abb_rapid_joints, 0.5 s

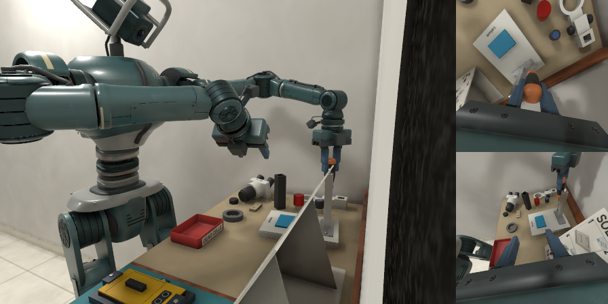R joints 83 25 -86 91 -56 51 -53, 438 89 294, -19 79 -59, 97 24 1, 54. L joints 101 55 -113 75 100 -78 163, 528 398 206, 0 0 -100, 57 82 0, 29. Torso joints 493. Base. Camera 793 -459 418, -61 77 -18, 79 62 -2
T_ROB_R: MoveAbsJ [83.4,24.8,-86.5,91.1,-56.3,50.7,-52.8], vmax, fine, tool0;
T_ROB_R: g_MoveTo 54.4;
T_ROB_L: MoveAbsJ [100.9,54.8,-113.4,75.3,100.0,-77.5,163.2], vmax, fine, tool0;
T_ROB_L: g_MoveTo 28.6;
Set_torso [493.0];
Set_base [0.0,0.0,0.0];

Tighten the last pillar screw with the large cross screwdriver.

T_ROB_R: MoveAbsJ [83.4,24.7,-86.5,90.9,-56.3,50.8,-52.8], vmax, fine, tool0;
T_ROB_L: MoveAbsJ [98.9,54.9,-111.9,75.0,99.0,-77.2,146.7], vmax, fine, tool0;
T_ROB_L: g_MoveTo 1.4;
Set_base [-0.1,-0.1,0.0];
